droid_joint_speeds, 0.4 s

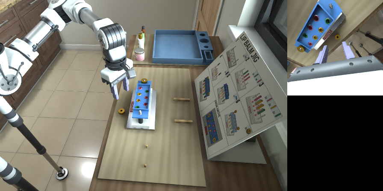R joints -38 110 79 116 68 90 -17, 625 -167 127, 1 -1 -100, -88 -47 0, 46. Torso joints 604. Camera 509 -675 612, 27 66 -70, 92 -40 -3

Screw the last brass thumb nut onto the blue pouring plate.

[0.05, -0.11, 0.22, 0.15, 0.19, -0.16, -1.22, 0.58, -0.004]
